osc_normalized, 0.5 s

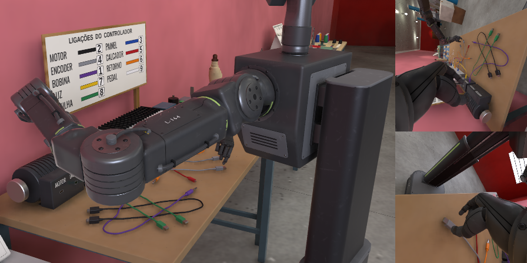R 439 -281 44, 15 22 -96, -76 65 3, 18, tips 12 18 104, 13 61 105, 5 36 62, -8 34 56, -18 33 49. L 452 369 278, 57 -5 -82, 9 100 0, 18, tips 12 -18 104, 13 -60 106, 6 -37 62, -8 -34 55, -18 -33 50. Base. Camera -392 897 652, 59 -73 -33, -77 -63 2

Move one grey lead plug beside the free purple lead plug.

[0.035, 0.031, -0.155, -0.001, 0.003, 0.056, 0.56, 0.000, 0.000, 0.000, 0.000, 0.000, 0.000, 0.000, 0.000, 0.000, 0.000, 0.000, 0.000, 0.000, 0.000, 0.000, 0.002, 0.000, -0.001, 0.000, 0.000, 0.000, 0.57, 0.000, 0.000, 0.000, 0.000, 0.000, 0.000, 0.000, 0.000, 0.000, 0.000, 0.000, 0.000, 0.000, 0.000, 0.000, 0.000, 0.000, 0.000]
